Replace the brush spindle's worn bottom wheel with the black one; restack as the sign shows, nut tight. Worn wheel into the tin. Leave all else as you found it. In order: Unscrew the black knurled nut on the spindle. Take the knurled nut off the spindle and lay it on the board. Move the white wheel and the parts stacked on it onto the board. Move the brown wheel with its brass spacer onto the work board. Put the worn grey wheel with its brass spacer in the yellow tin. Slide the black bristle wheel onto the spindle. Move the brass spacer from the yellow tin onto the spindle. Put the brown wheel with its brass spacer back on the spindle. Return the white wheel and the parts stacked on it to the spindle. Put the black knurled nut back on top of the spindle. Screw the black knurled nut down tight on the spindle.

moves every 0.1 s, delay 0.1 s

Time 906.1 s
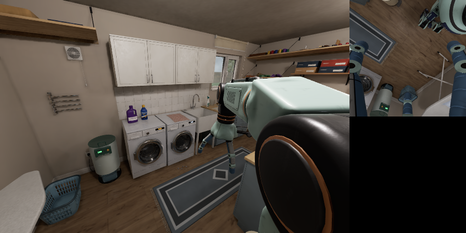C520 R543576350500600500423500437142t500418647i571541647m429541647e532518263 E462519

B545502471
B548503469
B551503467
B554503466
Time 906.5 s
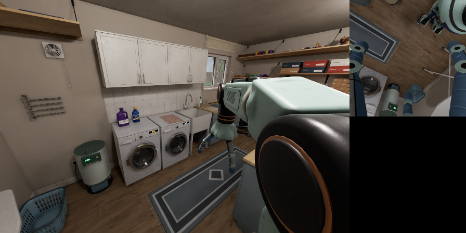C520 R543576350500600500423500437142t500418647i571541647m429541647e532518262 E462519

B556502465
B558502463
B561503461
B563503460
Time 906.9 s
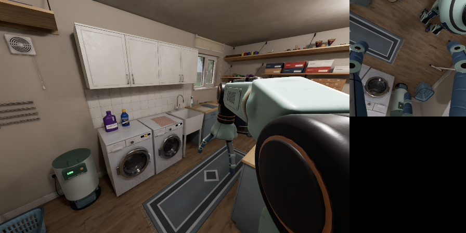C520 R543576350500600500423500437142t500418647i571541647m429541647e533518262 E462519

B564503459
B565503458
B569502456
B569502456
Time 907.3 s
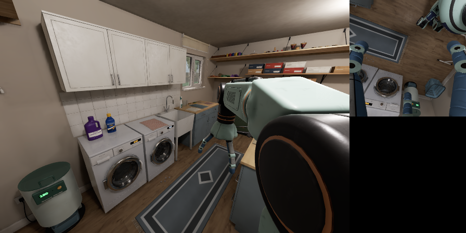C520 R543576350500600500423500437142t500418647i571541647m429541647e533518262 E462519

B570503456
B572503454
B574503453
B575503452
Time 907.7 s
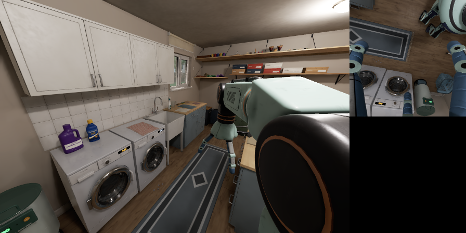C520 R543576350500600500423500437142t500418647i571541647m429541647e533518262 E462519

B575503453
B576502452
B576502451
B577502450
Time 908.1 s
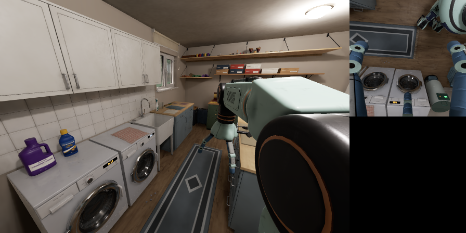C520 R543576350500600500423500437142t500418647i571541647m429541647e531518265 E462519

B577503451
B576503452
B577503451
B575503452
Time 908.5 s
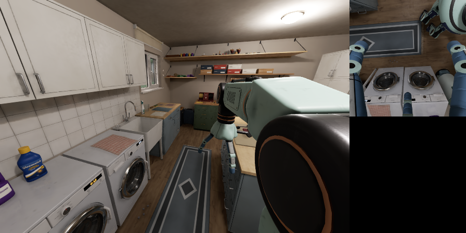C520 R543576350500600500423500437142t500418647i571541647m429541647e534518262 E462519

B576503451
B575502452
B574502453
B573503454
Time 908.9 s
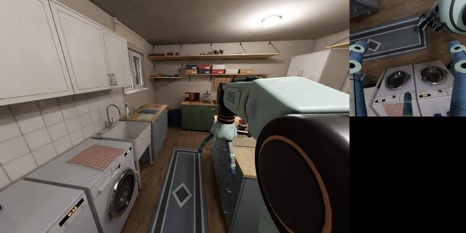C520 R544576350500600500423500437142t500418647i571541647m429541647e534518261 E462519

B573503453
B572503454
B571503455
B568503457
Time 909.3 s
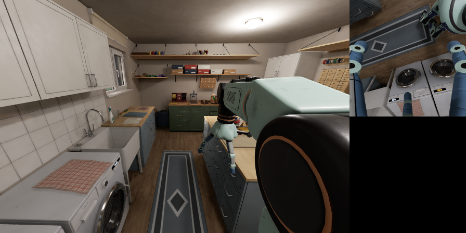C520 R543576350500600500423500437142t500418647i571541647m429541647e531518264 E462519

B566502458
B565502459
B564503459
B561503461
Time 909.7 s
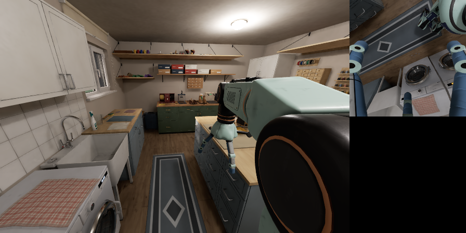C520 R543576350500600500423500437142t500418647i571541647m429541647e531518264 E462519

B559503463
B557502464
B553502466
B550503467
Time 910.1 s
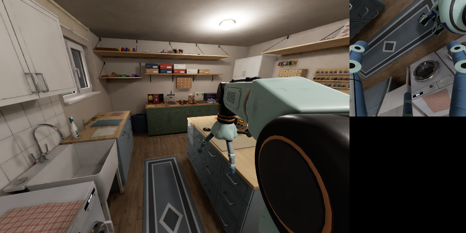C520 R543576350500600500423500437142t500418647i571541647m429541647e533518262 E462519

B549503469
B545502471
B543502473
B540502474
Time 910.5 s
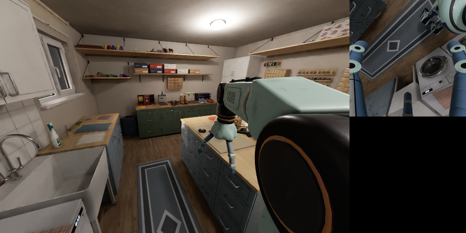C520 R543576350500600500423500437142t500418647i571541647m429541647e533518263 E462519

B537502477
B534502478
B531502480
B527502483
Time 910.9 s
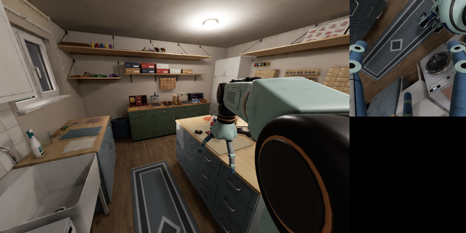C520 R543576350500600500423500437142t500418647i571541647m429541647e532518263 E462519

B524502485
B521502486
B518501489
B514501491
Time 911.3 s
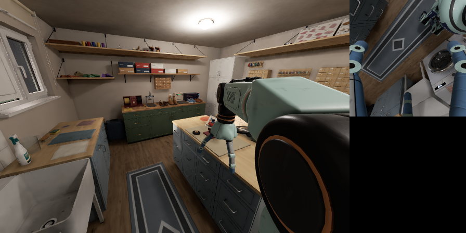C520 R543576350500600500423500437142t500418647i571541647m429541647e532518263 E462519

B511501493
B507500496
B503500498
hold
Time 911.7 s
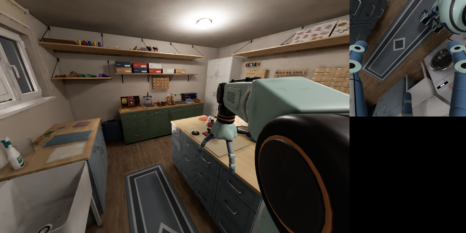C520 R543576350500600500423500437142t500418647i571541647m429541647e531518264 E462519

hold
hold
hold
hold
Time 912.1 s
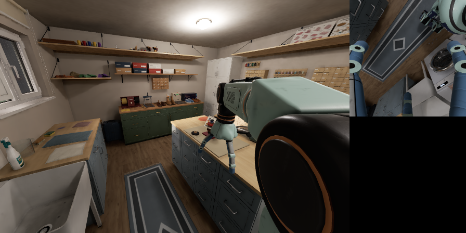C520 R543576350500600500423500437142t500418647i571541647m429541647e531518264 E462519

B501500499
B504502496
B509504491
B513506486
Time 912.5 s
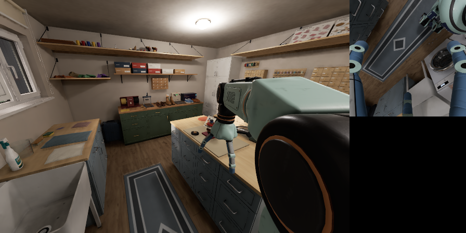C520 R543576350500600500423500437142t500418647i571541647m429541647e531518264 E462519

B517507482
B522508477
B527510472
B531512468
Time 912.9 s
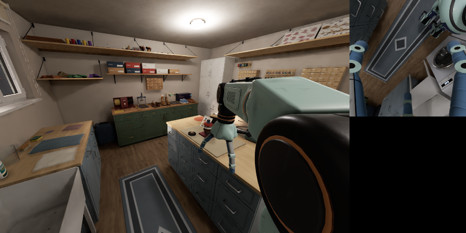C520 R543576350500600500423500437142t500418647i571541647m429541647e532518264 E462519

B534514465
B538515461
B542516456
B545517453
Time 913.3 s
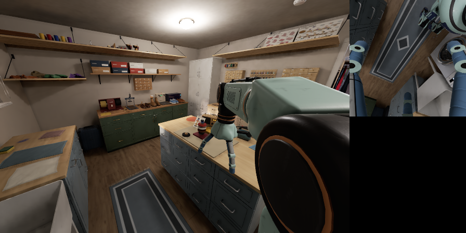C520 R543576350500600500423500437142t500418647i571541647m429541647e533518264 E462519

B548518450
B553519446
B555520444
B558521440
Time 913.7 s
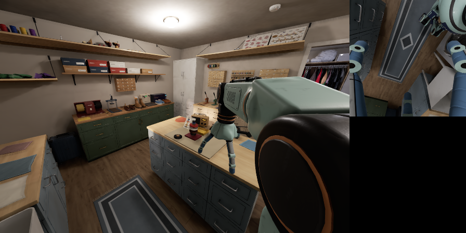C520 R543576350500600500423500437142t500418647i571541647m429541647e530518265 E462519

B560521438
B562522436
B565523433
B566523432
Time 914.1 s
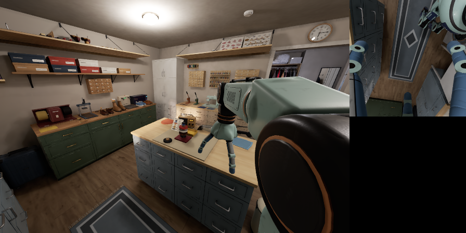C520 R543576350500600500423500437142t500418647i571541647m429541647e531518265 E462519

B568524430
B568524430
B569524430
B571525427
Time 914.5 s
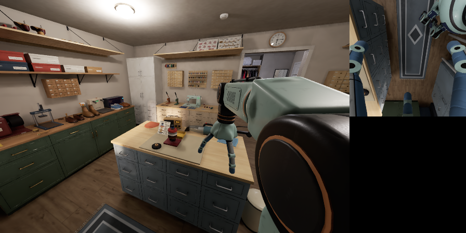C520 R543576350500600500423500437142t500418647i571541647m429541647e534518263 E462519

B571525427
B572525427
B572525427
B571524427
